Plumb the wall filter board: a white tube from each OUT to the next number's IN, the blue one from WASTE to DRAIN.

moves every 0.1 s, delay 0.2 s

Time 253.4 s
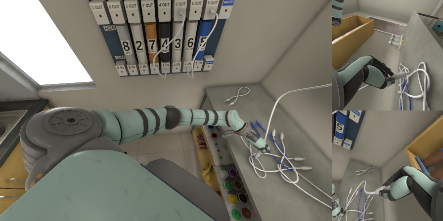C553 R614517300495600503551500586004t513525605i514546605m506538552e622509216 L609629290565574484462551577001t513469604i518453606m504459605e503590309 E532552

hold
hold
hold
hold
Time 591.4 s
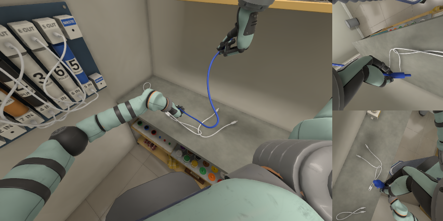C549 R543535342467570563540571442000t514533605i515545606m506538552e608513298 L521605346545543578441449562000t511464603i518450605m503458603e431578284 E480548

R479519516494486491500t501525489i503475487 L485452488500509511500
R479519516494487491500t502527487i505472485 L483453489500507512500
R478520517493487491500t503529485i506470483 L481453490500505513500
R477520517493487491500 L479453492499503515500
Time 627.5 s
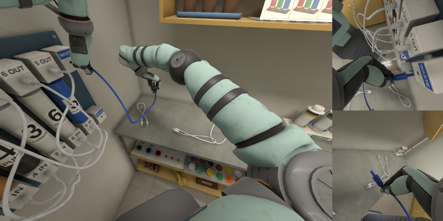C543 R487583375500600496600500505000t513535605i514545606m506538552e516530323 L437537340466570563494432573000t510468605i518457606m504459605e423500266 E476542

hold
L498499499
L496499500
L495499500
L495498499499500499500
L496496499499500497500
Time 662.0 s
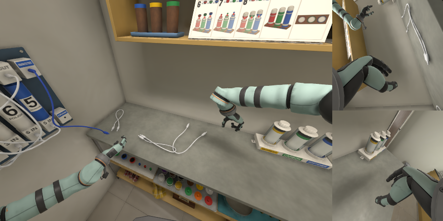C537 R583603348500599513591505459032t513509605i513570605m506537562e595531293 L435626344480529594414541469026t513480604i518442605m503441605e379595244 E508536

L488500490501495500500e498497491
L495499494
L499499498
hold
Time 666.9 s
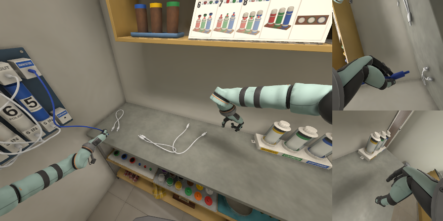C537 R583603348500599513591505459032t513509605i513570605m506537562e595531292 L402634367469528591420544459004t512471604i518453606m503457604e380592258 E508536

Lt503483494
Li498514495
Lt503483494m501504499
hold
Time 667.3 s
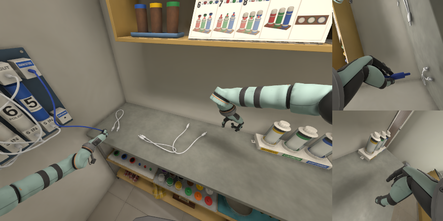C537 R583603348500599513591505459032t513509605i513570605m506537562e595531292 L402634367469528591420544459001t511469604i518453606m503458604e380592258 E508536

hold
Lt503489495i499508496m500499499
Lt502501499i500497499m500490501
Lt502509500i500490499m500485501
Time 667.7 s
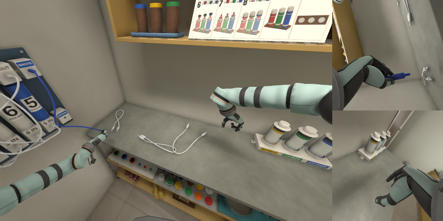C537 R583603348500599513591505459032t513509605i513570605m506537562e595531292 L402634367469528591420544459001t511470604i518453606m504458604e380592258 E508536

Lt502511501i500489500m500485501
Li500491500m500492501
Lt500504500i500496500m500497500
hold
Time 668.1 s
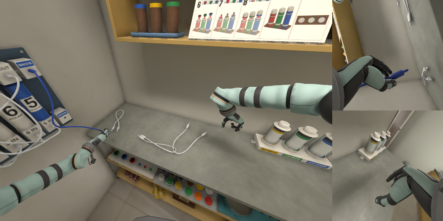C537 R583603348500599513591505459032t513509605i513570605m506537562e595531292 L402634367469528591420544459022t513478604i518444605m504443605e380592258 E508536

L501498498
L503496491
L504494485
L503495489
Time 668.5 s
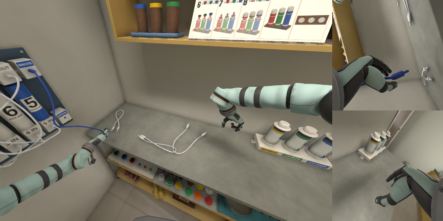C537 R583603348500599513591505459032t513509605i513570605m506537562e595531292 L402634367469528591420544459025t513480604i518441605m504442605e380592257 E508536

hold
hold
hold
hold
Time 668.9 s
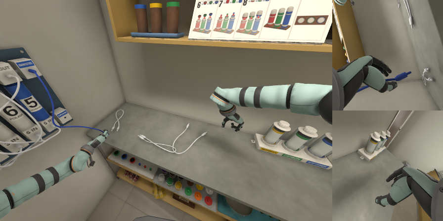C537 R583603348500599513591505459032t513509605i513570605m506537562e595531293 L403633364469528591420544459025t513480604i518441605m504442605e379591254 E508536

hold
hold
L500499501499499500500
L498501505
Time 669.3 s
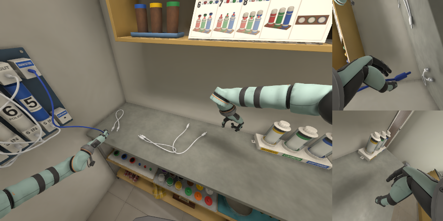C537 R583603348500599513591505459032t513509605i513570605m506537562e595531292 L403633364469528591420544459025t513480604i518441605m504442605e379591254 E508536

L498501506
L498500506
L499499503
hold
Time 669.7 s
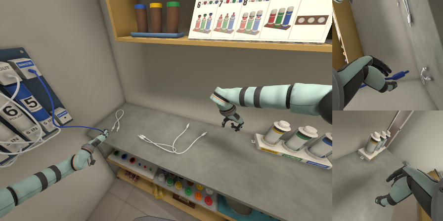C537 R583603348500599513591505459032t513509605i513570605m506537562e595531292 L402634366469529590420543458025t513480604i518441605m504442605e380592256 E508536

hold
Lt500496500i500505500m500505500
hold
Lt500496500i500505500m500505500
Lt500496500i500505500m500505500
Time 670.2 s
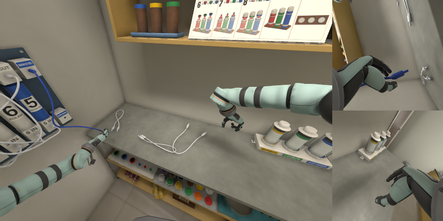C537 R583603348500599513591505459032t513509605i513570605m506537562e595531292 L402634367469529590420543458024t513479604i518442605m504443605e380592257 E508536

Li500505500m500505500
Lt500497500i500505500m500505500
Lt500496500i500505500m500505500
Li500505500m500505500
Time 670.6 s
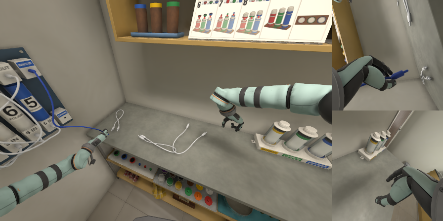C537 R583603348500599513591505459032t513509605i513570605m506537562e595531292 L402634367469529590420543458012t513474604i518449605m504449605e380592257 E508536

Lt499500500i500503500m500505500
Lt500501500i500500499m500506500
Lm500506499
Lm500506500
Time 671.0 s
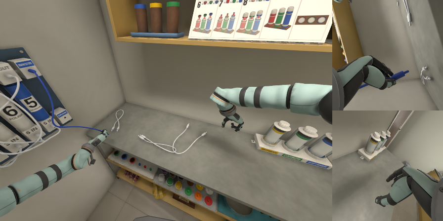C537 R583603348500599513591505459032t513509605i513570605m506537562e595531292 L402634367469529590420543458007t513473605i518453606m504455606e380592257 E508536

Lt500493498i500504499m500501498
Lt501489497i500507499m500501498
Lt501491498i500506499
Lt501492498
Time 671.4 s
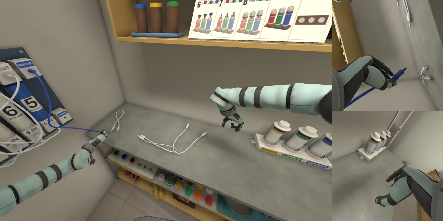C537 R583603348500599513591505459032t513509605i513570605m506537562e595531292 L402634367469529590420543458005t513474605i518453605m504459606e380592257 E508536

hold
hold
hold
E512499
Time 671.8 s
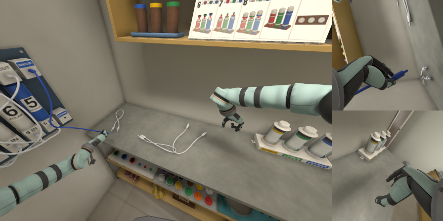C537 R583603348500599513591505459032t513509605i513570605m506537562e595531292 L402634367469529590420543458004t512472604i518455605m504458605e380592257 E508536

E538495
E569490
E590487
E591487
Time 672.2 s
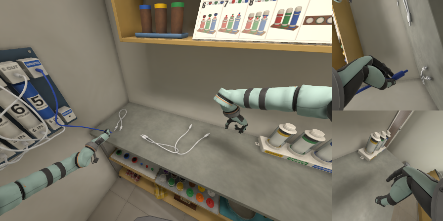C537 R589603343501599513589505454032t513509605i513570605m506537562e598531287 L409634372473529592418543462004t512472604i518455605m504458605e382592263 E511536

E571490
hold
hold
hold
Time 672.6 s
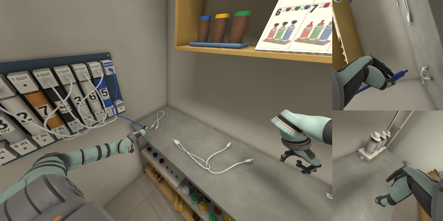C534 R625604304506599512566505425032t513509605i513570605m506537562e614532248 L468636395509529595410543495004t512472604i518455605m504458605e403593304 E532532

hold
hold
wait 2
L491490499507501504500
L483483500515502508500
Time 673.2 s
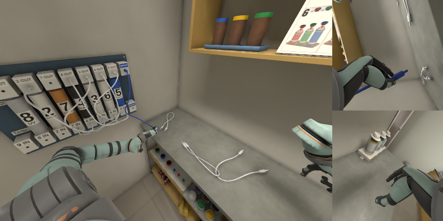C533 R630605296506599511561505421032t513509605i513570605m506537562e615532241 L479636397514529595410543500004t512472604i518455605m504458605e408593310 E536532

L483483499515501508500
L487486499513500508500
L489488500512498509500
L491489500513496509500
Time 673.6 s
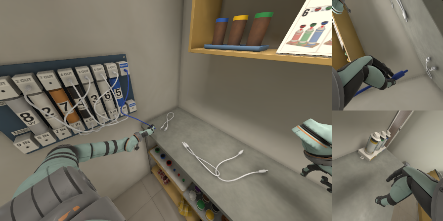C533 R630605296506599511561505421032t513509605i513570605m506537562e615532241 L473630397514515598406534508004t512472604i518455605m504458605e405590309 E536532

L492490499513494511500
L492491499514492513500
L493491499515490514500
L494492499516488515500
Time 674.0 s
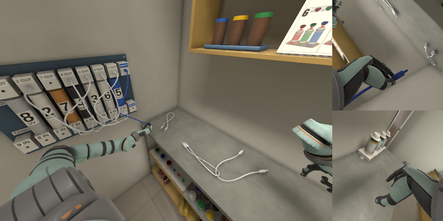C533 R630605296506599511561505421032t513509605i513570605m506537562e615533241 L468626398508498600402518508004t512472604i518455605m504458605e403589307 E536532

L495493500515488515500
L496494500514489514500
L496495499513489513500
L496495499512489513500
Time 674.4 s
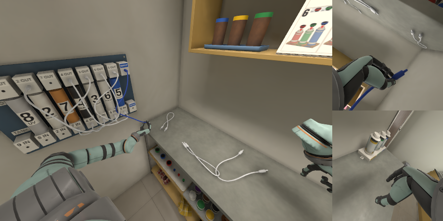C533 R630605296506599511561505421032t513509605i513570605m506537562e615532241 L465622398494476597400495493003t513472604i518455605m504458605e403595304 E536532

L496494500512489513500
L496495500512489513500
L496495499512490512500e508509501
L496495499512490512500
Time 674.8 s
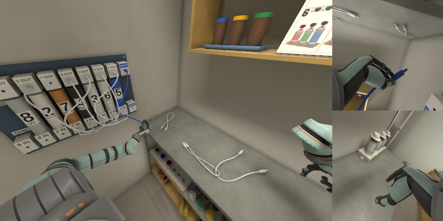C533 R630605296506599511561505421032t513509605i513570605m506537562e615532241 L463620399486456589406478474003t513472604i518454605m504458605e406601301 E536532

L496495500512489513500
L496494501513489513500
L496494500513490512500m500502499
L495495500512490512500
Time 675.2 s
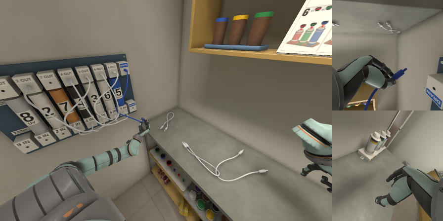C533 R630604296506599511561505421032t513509605i513570605m506537562e615532241 L460618399483435574419466452003t513472604i518454605m504458605e411605301 E536532

L493493502512490512500
L492491505512492511500
L490487509511495510500
L488485512509497508500
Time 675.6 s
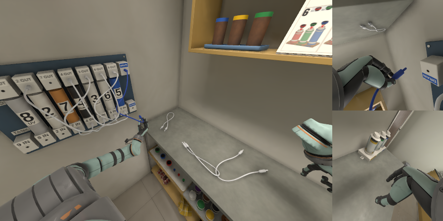C533 R630604296506599511561505421032t513509605i513570605m506537562e615532241 L458615399486421560433463436003t513472604i518454605m504458605e414608302 E536532

L488486513505499505500
L488489513501500501500
L489493511497500497500
L492496508494500495500
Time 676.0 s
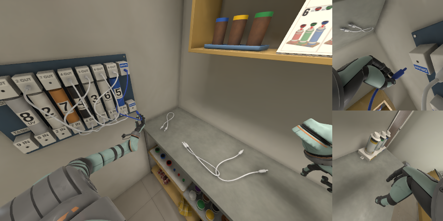C533 R630604296506599511561505421032t513509605i513570605m506537562e615532241 L453610404494413549440464428003t513472604i518455605m504458605e415605306 E536532

L495497505495499496500
L498497502497499497500
L499498500498500498500
L499498500
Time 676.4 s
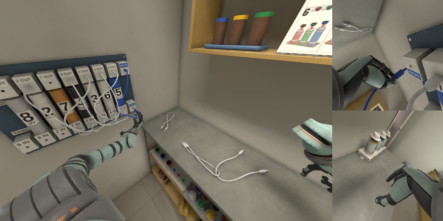C533 R630604296506599511561505421032t513509605i513570605m506537562e615532241 L449609409489416554439463430003t513472604i518455605m504458605e415603308 E536532

hold
hold
hold
L497497498
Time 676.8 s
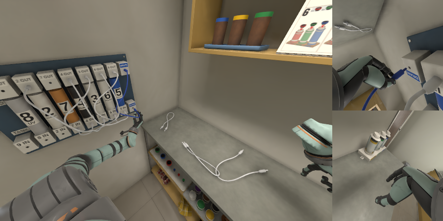C533 R630604296506599511561505421032t513509605i513570605m506537562e615532241 L449609410487418555438463431003t513472604i518455605m504458605e414603308 E536532

L494497499
L495497501
L497498502
L499498503500497500500
L501498503499494500500
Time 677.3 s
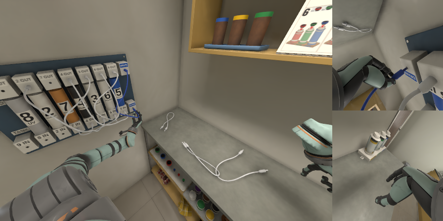C533 R630604296506599511561505421032t513509605i513570605m506537562e615532241 L447609410487418555438463431003t513472604i518455605m504458605e414602308 E536532

L503497503499492499500
L503497502500491499500
L501497501
L499498501
